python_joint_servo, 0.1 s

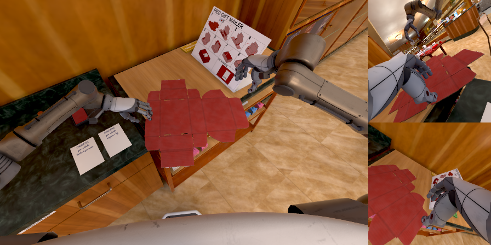R joints 25 62 -28 132 43 -74 43, 577 -280 265, 7 2 -100, 95 29 7, 54, tips 13 16 134, 25 86 136, 6 85 135, -11 86 131. L joints 34 45 -40 90 112 -59 -71, 580 137 85, -1 -42 -91, 2 91 -42, 50, tips 13 -19 134, 25 -86 136, 7 -85 135, -11 -86 131. Torso joints 914. Base. Head -6 56. Camera 126 -8 712, 55 -5 -83, -10 -100 0
right.servo_j([0.443, 1.079, -0.495, 2.311, 0.747, -1.293, 0.749])
right.gripper.move(0.054)
right.move_thumb(0.013, 0.016, 0.134)
right.move_index(0.025, 0.086, 0.136)
right.move_middle(0.006, 0.085, 0.135)
right.move_ring(-0.011, 0.086, 0.131)
left.servo_j([0.587, 0.780, -0.705, 1.577, 1.953, -1.024, -1.245])
left.gripper.move(0.050)
left.move_thumb(0.013, -0.019, 0.134)
left.move_index(0.025, -0.086, 0.136)
left.move_middle(0.007, -0.085, 0.135)
left.move_ring(-0.011, -0.086, 0.131)
torso.move(0.914)
base.move(0.000, 0.000, 0.000)
head.move(-0.097, 0.979)

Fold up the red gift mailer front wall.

right.servo_j([0.474, 0.983, -0.606, 2.257, 0.700, -1.266, 0.683])
right.gripper.move(0.036)
right.move_thumb(0.014, 0.025, 0.135)
right.move_index(0.025, 0.077, 0.136)
right.move_middle(0.006, 0.076, 0.135)
right.move_ring(-0.011, 0.076, 0.131)
left.servo_j([0.587, 0.780, -0.704, 1.578, 1.954, -1.024, -1.245])
left.gripper.move(0.035)
left.move_thumb(0.014, -0.025, 0.134)
left.move_index(0.025, -0.077, 0.136)
left.move_middle(0.007, -0.078, 0.135)
left.move_ring(-0.011, -0.078, 0.131)
